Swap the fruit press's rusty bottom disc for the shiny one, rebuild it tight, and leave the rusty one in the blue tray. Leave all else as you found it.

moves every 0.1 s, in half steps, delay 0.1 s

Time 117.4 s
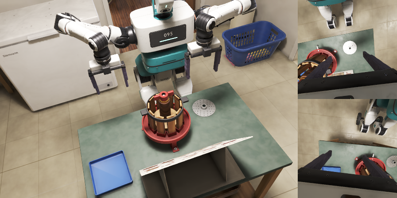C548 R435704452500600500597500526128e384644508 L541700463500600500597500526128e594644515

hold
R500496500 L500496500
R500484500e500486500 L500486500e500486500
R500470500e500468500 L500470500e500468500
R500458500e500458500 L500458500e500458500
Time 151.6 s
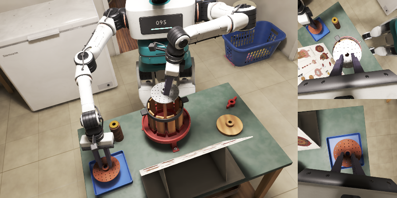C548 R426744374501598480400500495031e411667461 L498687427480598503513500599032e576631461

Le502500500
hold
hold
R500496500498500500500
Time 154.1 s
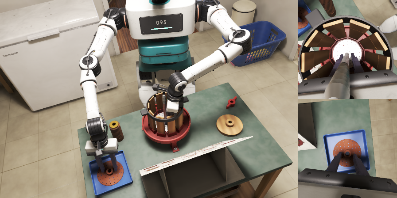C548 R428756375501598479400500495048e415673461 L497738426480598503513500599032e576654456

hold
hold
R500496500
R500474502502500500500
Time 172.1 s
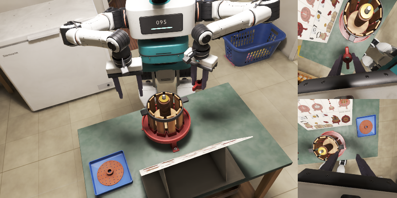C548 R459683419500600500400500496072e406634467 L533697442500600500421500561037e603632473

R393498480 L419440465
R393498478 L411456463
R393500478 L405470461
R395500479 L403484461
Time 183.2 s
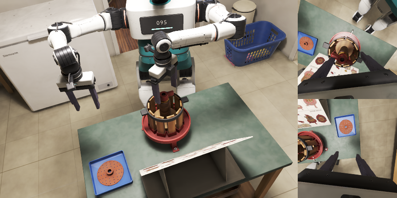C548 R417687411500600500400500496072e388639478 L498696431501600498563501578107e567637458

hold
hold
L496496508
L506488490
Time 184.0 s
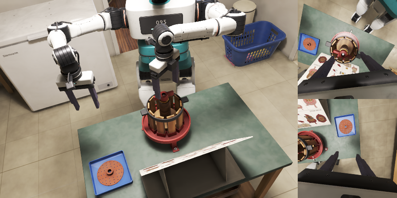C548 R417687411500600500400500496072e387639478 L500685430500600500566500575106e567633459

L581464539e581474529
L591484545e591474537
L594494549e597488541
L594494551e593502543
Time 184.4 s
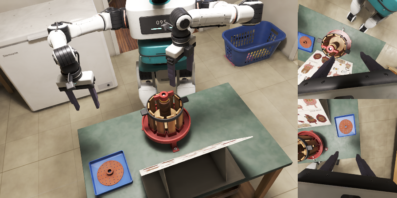C548 R417687411500600500400500496072e388639478 L518678438500600499567501574106e583628465

L594494549e587510545
L589494545e579512547
L573496536
L551498528
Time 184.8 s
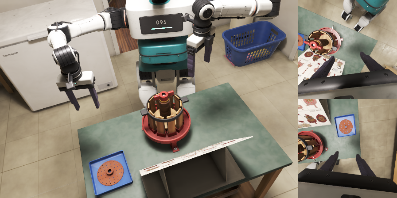C548 R417687411500600500400500496072e388639478 L537677448499600499567501575106e603629475

L526498515
L508500504
hold
hold
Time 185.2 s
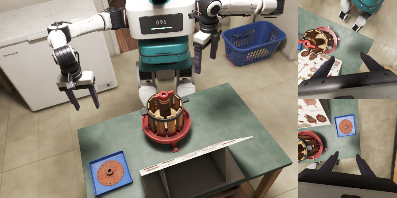C548 R417687411500600500400500496072e388639478 L542677451500600500567501575106e609631479

hold
hold
hold
hold
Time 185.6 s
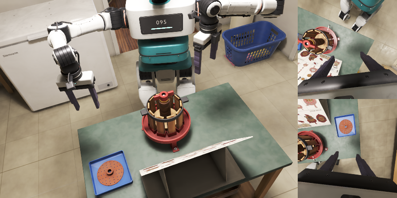C548 R417687411500600500400500496072e388639478 L542677451500600500567500575106e608631479

hold
hold
hold
hold
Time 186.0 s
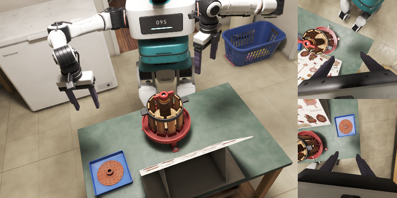C548 R417687411500600500400500496072e388639478 L542677451500600500567500575106e608631479

done
